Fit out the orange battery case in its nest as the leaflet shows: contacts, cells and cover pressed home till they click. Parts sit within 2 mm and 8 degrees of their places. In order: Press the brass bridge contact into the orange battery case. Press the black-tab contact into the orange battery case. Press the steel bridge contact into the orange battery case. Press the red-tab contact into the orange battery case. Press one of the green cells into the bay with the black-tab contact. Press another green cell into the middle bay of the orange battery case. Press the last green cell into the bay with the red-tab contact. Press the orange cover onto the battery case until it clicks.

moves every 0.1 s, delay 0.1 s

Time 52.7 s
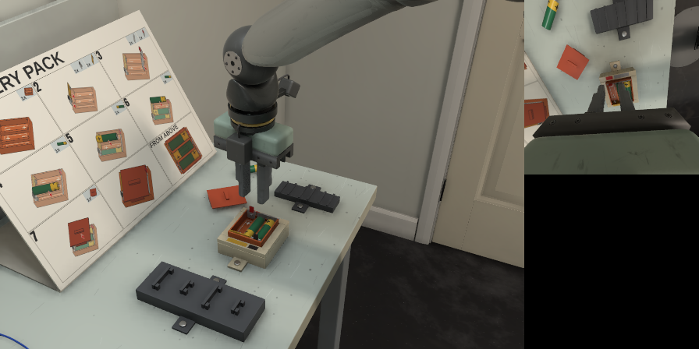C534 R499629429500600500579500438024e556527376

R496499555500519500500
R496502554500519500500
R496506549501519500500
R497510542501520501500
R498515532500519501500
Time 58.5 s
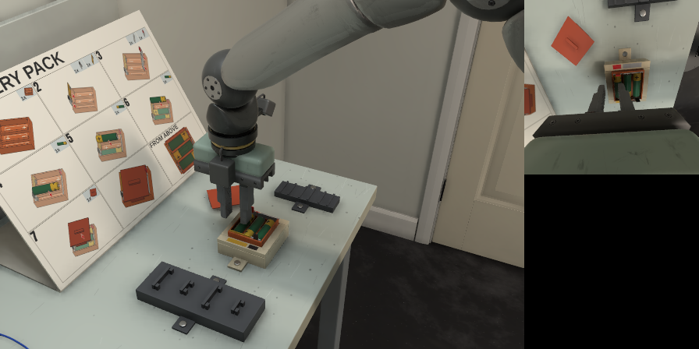C534 R491637420500600500589500455024e552530373

R499509500
R500511500
R500512500
hold
hold
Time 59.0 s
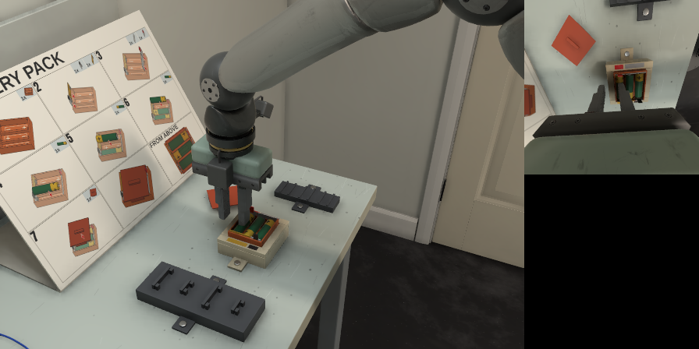C534 R491637420500600499589499455024e552531374

R500504500
R500496501501499501496
R498487509501492501500
R497480519500485501500
R494485534500479500500
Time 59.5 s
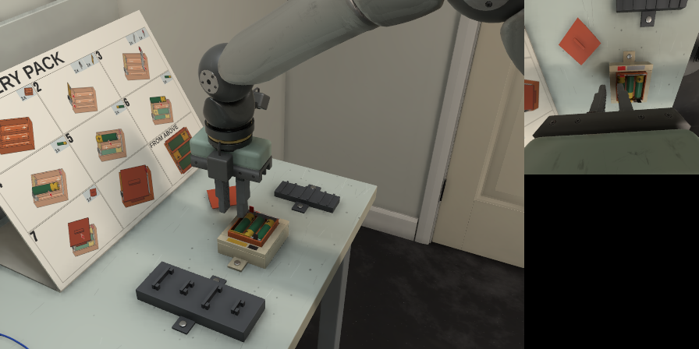C534 R491634422500600500593500462020e553530374

R492493545500474500500
R492504545500472500500
R494512538500472501500
R495517523500475501500
R498518513500480500500
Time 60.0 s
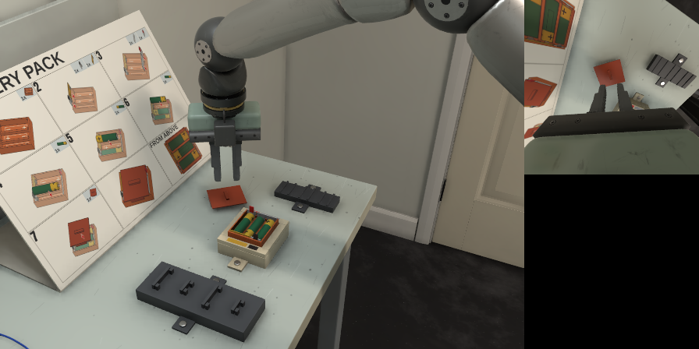C534 R488634443500600500599500510020e551538389

R499513504500489500500
R499508501500496500500
R500504500
hold
hold
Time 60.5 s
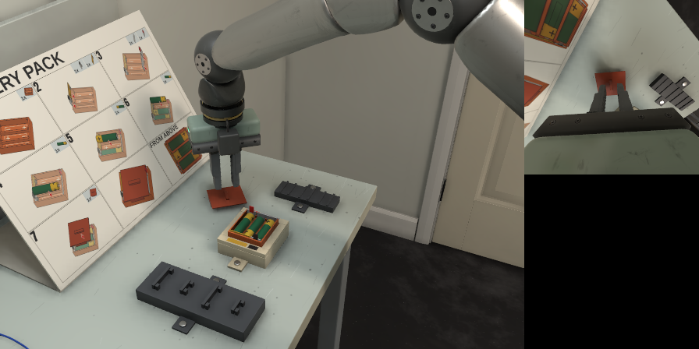C534 R487639445500600500597500525020e550542393

hold
R500507499
R500514498
R499514498
R499508500
R500504500
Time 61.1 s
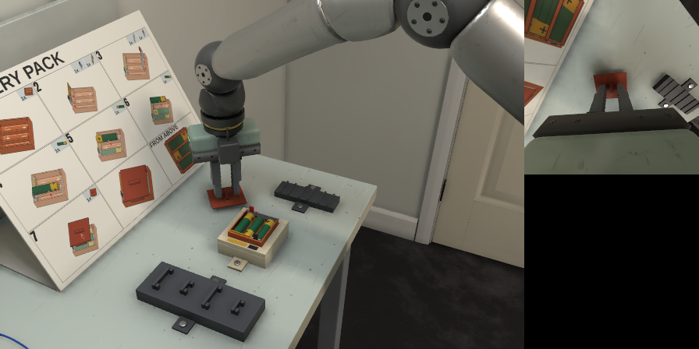C534 R487644445500600500597500525020e549544394

hold
hold
R500500500501500500480
hold
hold
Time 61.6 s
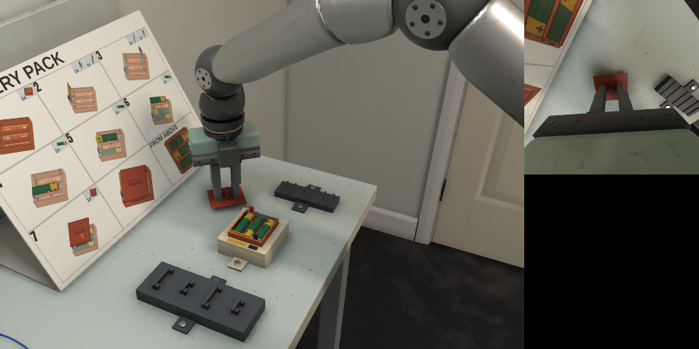C534 R487645445500600500597500525009e549544393

hold
hold
hold
R500494500500501500500
R500487499500502500500
R503479494500506500500
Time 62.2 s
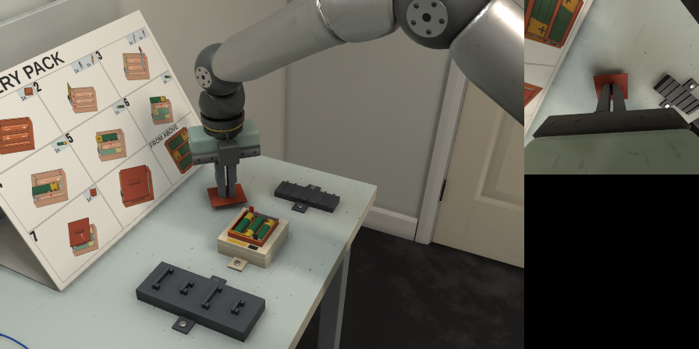C534 R487643445500600500597500524005e549544393

R505476487500511500500
R509478478500515500500
R512483472500517500500
R516487464500517500500
R518492460499517500500
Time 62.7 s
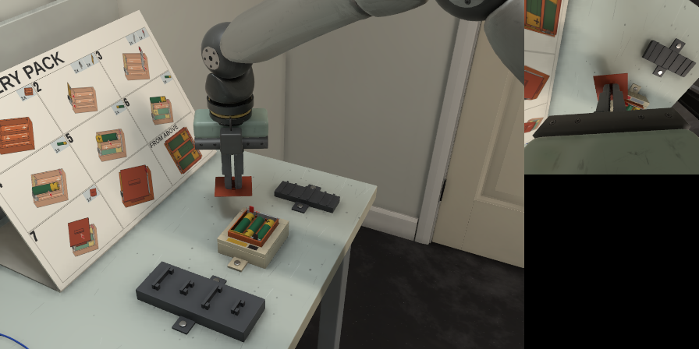C534 R492632431500600501600500496005e555530381

R516495462499518500500
R513498469500518499500
R509501477500515499500
R506504486500512500500
R503506493500508500500
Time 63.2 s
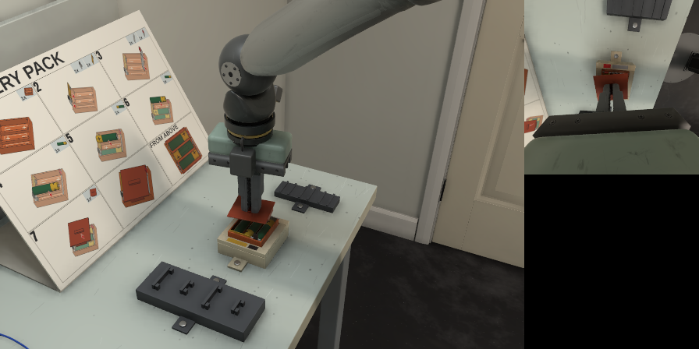C534 R499631416500600500594500466005e559523371

R501506498
R500505500
R500503500
hold
hold
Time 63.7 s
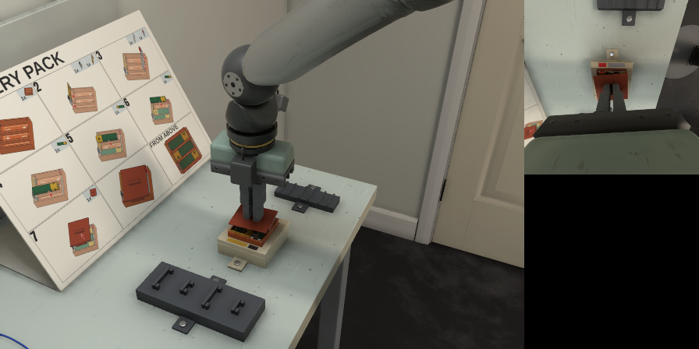C534 R499633415500600500593500464005e559523370

hold
R500502500
R500504500500501500500
R500504500500505500500
R500503500500509500500
R500504500500507500500
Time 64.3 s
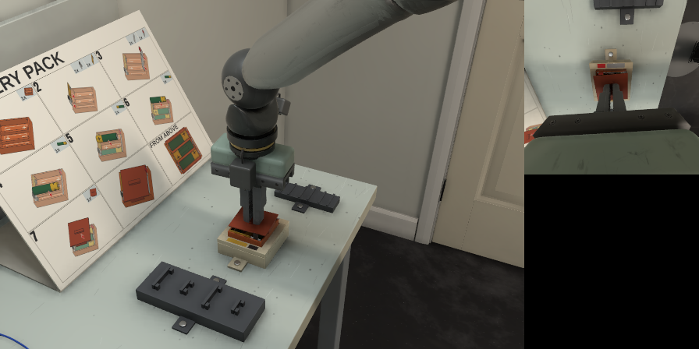C534 R499635415500600500590500457005e558524370

R500505500
hold
hold
hold
R500505500
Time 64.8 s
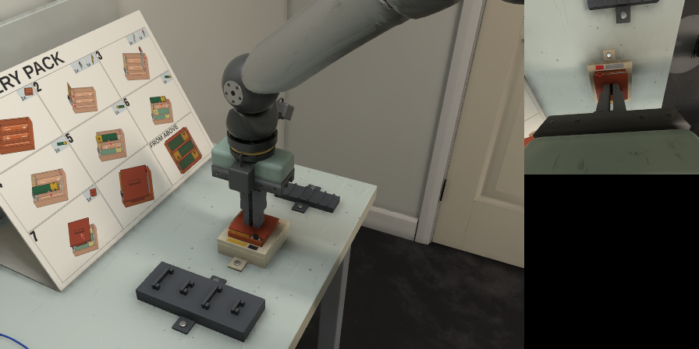C534 R499636415500600500589500455005e557525370

R500510500
R500512500
R500514500
R500514500
R500513500
R500507500
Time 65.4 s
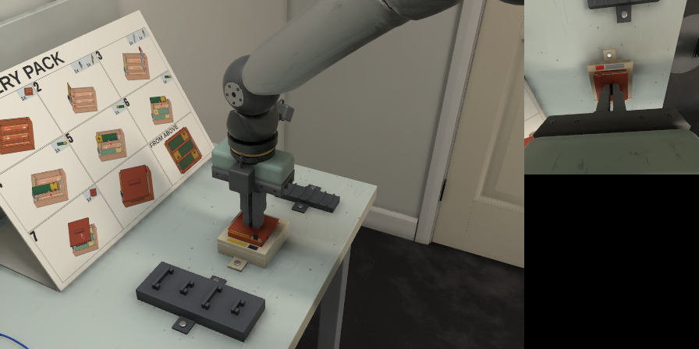C534 R499637415500600500589500455005e557525371

R501502500
R501501500
hold
R500501500
hold
R500501500500500500517
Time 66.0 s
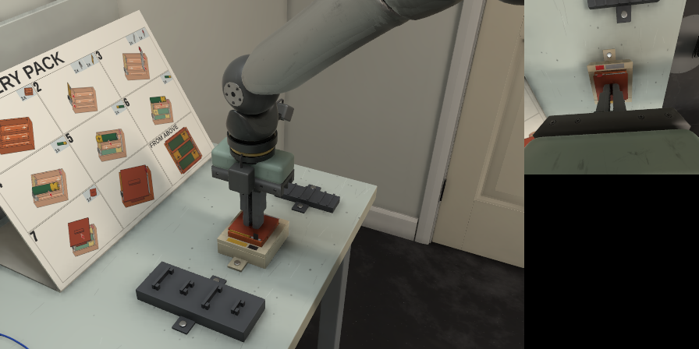C534 R499636415500600500589500455005e557525370

hold
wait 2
R501500500
R501493500
R503483499500500500540
R510469495500500500540
